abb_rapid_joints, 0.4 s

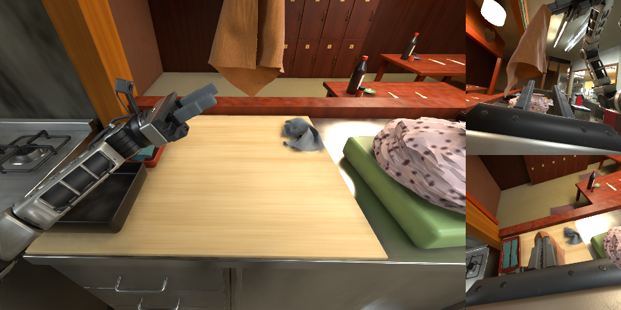R joints 154 12 -106 78 101 -81 66, 479 -33 514, 81 -5 -58, -6 -100 0, 2. L joints 42 35 -41 95 -14 50 87, 460 42 273, 0 -88 47, -100 0 0, 36. Torso joints 474. Base. Head 0 40. Camera 125 0 415, 77 0 -64, 0 -100 0
T_ROB_R: MoveAbsJ [154.4,12.2,-106.2,78.2,101.2,-81.2,65.6], vmax, fine, tool0;
T_ROB_R: g_MoveTo 2.0;
T_ROB_L: MoveAbsJ [41.9,35.5,-41.4,95.2,-13.6,49.7,87.0], vmax, fine, tool0;
T_ROB_L: g_MoveTo 35.9;
Set_torso [474.1];
Set_base [0.0,0.0,0.0];
Set_head [0.0,39.9];

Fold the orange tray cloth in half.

T_ROB_R: g_MoveTo 3.0;
T_ROB_L: MoveAbsJ [42.9,33.7,-42.2,94.1,-13.8,49.9,87.1], vmax, fine, tool0;
T_ROB_L: g_MoveTo 28.9;
Set_base [-0.1,0.0,0.0];
